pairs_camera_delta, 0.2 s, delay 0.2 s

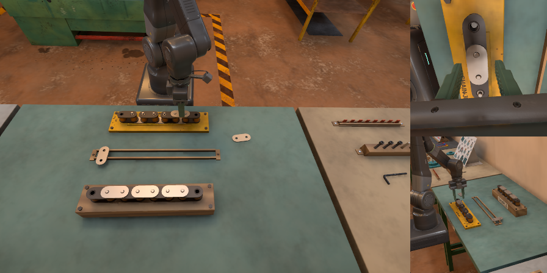R -85 -104 744, -5 60 80, 4 80 -59, 45. Base. Camera 626, 5 -60 -80

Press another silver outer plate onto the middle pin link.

position x=+80 y=+13 z=-21 rotation rx=-0.1 ry=-1.7 rz=-2.1 | base forward=+0 left=+0 turn_left=+0.0
